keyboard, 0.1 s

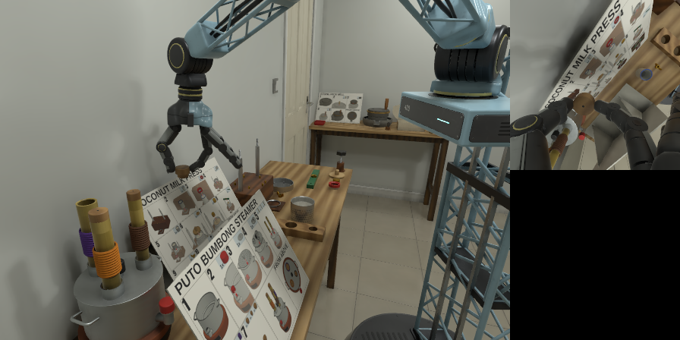R -178 273 807, -9 100 2, 98 8 20, 34, tips 0 -50 176, 30 126 156, 0 8 175, -30 126 156. Base. Camera 605, 0 34 94, 100 1 0

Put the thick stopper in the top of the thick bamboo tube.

> a11 r8 s20 x15
